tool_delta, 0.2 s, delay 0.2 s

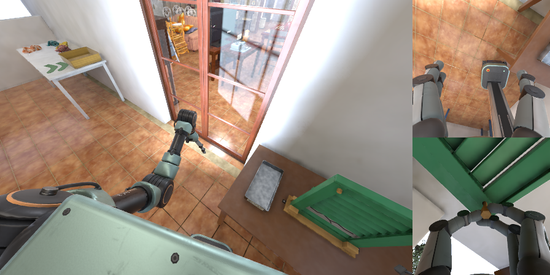R 763 592 17, 62 0 78, -63 -60 50, 0, tips 0 -6 130, 12 18 132, -12 -2 129. L -86 648 462, 0 100 0, 96 0 -29, 126, tips 0 75 145, 12 -74 147, -12 -74 147. Base. Head 17 50. Camera 980, 0 77 64, 100 0 0

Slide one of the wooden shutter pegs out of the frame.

R499501493500501469500t500512491i500486492m500493495 L499500500500500500500 B500500500
